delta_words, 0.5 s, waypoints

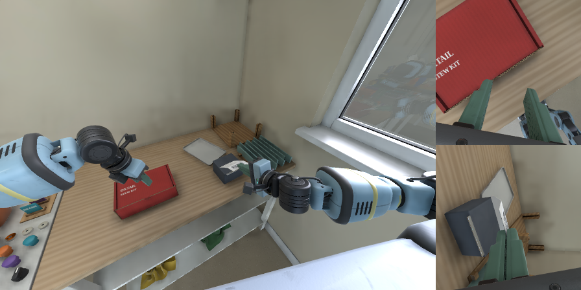R 88 395 378, -49 37 79, -20 -93 31, 0. L -264 410 328, 10 96 25, 95 -2 -30, 40. Base. Camera 1450, 0 61 79, 100 0 0

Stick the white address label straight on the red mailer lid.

R left 131 down 3 away 16 tipaway 1 cw 1 open 1 L left 52 down 11 away 15 tipnear 8 ccw 16 close 3
